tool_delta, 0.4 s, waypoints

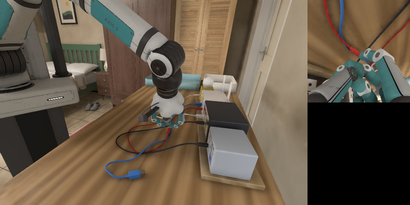R 53 279 459, 9 92 38, 18 -39 90, 25, tips 0 32 89, 15 -5 146, -3 -12 124, 9 -14 106, -15 -5 147. Base. Camera 1162, 0 40 92, 100 -1 0

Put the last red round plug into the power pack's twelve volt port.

R495490520500498502507t500496511i500500500m490494484r504497486l500500500 B500500500
